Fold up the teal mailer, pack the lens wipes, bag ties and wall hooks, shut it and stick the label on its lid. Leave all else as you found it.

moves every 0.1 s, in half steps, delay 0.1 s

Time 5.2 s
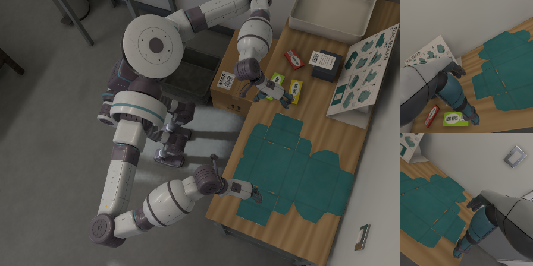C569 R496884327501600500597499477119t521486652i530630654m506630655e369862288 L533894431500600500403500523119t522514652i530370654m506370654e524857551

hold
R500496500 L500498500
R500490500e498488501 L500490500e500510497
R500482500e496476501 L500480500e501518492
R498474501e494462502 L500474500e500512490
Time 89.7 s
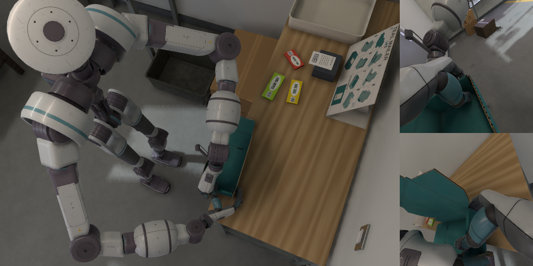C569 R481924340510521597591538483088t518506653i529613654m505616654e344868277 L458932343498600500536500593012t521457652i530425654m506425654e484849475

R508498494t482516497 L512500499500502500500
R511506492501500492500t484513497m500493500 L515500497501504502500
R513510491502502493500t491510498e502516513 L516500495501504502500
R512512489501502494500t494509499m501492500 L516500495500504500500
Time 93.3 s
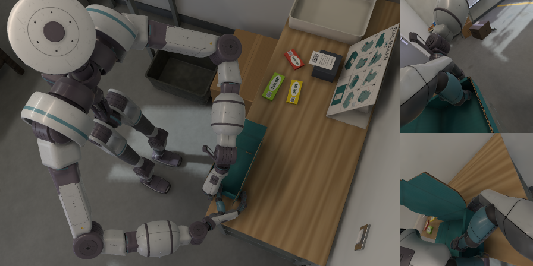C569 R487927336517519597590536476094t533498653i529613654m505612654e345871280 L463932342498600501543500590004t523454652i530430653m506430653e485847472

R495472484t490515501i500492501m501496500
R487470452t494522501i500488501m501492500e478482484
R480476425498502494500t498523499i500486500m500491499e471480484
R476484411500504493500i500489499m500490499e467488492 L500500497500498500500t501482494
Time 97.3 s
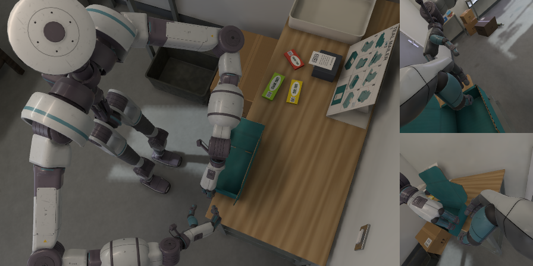C569 R456904315497561579599514493060t522518653i529598655m506598654e322839261 L465912344506600498536500593039t521472653i530411655m506413654e489838480

R499490518476476495500 L537462577503470515500t500511500i500488500m500489500
R504494519479478495500 L545472591503464518500t500512500i500489500m500489500
R510494520482478496500 L547472594503464518500t500512500i500489500m500489500e483474605
R514496522481476494500 L547476594501462519500i500493500m500492500e477472604
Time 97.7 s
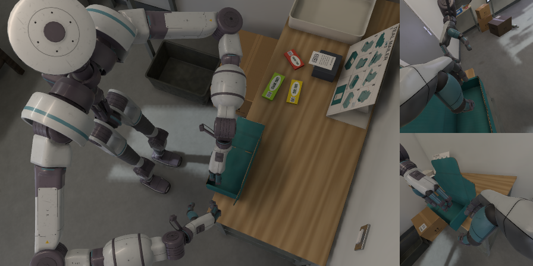C569 R456903319487574566599511508060t522518653i529598655m506598654e327839260 L473904363494600500511501599067t521485653i530397654m505399654e486834501

R516498525476472491500 L549482593501462522500i500497500e470476604
R520498530473468487500 L548492596498460524500e461482606
R523496535471466487500 L549496598495460526500e454480606
R526500543468462484500 L549500600494460529500e449478602
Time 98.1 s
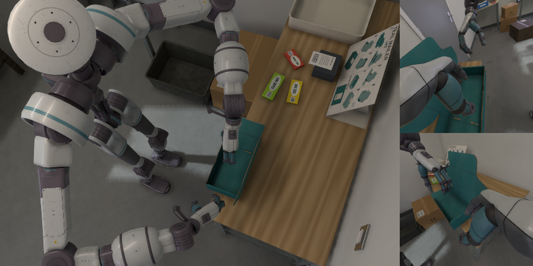C569 R459903324480586547596506529060t522518653i529598655m506598654e337842261 L483901384477597493481502598075t521490653i530394654m505394654e477829525

R530500547466458480500 L551500599493458528500e447476594
R528504549469458481500 L552508594491458529500e446480585
R530506550472458479500 L556514586485460531500e448486571
R531510552476458478500 L565526574478460531500
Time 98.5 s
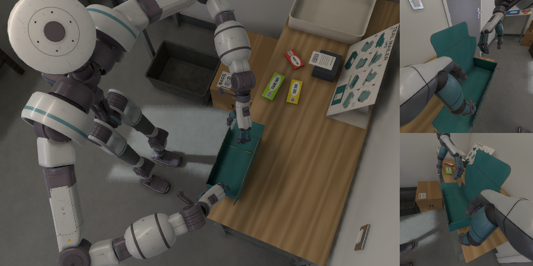C569 R466904333485597519582502557060t522517653i529598655m506598654e350846263 L494902403461589476451502587075t521490653i530394654m505394654e466824543

R530514555481458477500 L570540568474458532500
R531516556484458475500e550520518 L571548559472460533500
R534516560484456472500 L572548554471462531500
R534518560484456472500 L567550550471462529500
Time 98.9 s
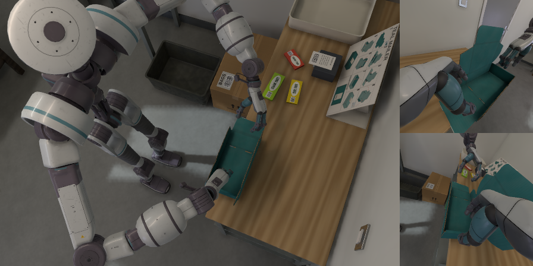C569 R474908345500600502559498580060t522517653i529598655m506598654e361851268 L509910416452570446427503568075t521490653i530394654m505394654e456832550

R534518560483456473500 L564548550471460529500
R525512544487468479500 L547536537478470521500
R510506520496486491500 L519518516489486508500
L502502499
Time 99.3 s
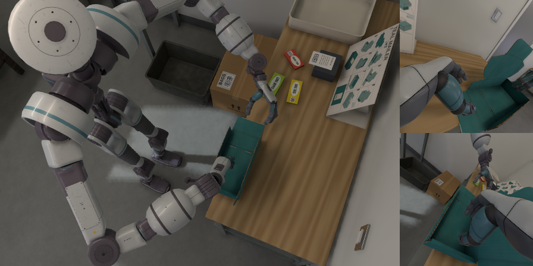C569 R480911354515599495539499592060t522518653i529598655m506598654e369854272 L520917424456553427414500551075t521490653i530394654m505394654e449842550

hold
hold
R498502501
hold
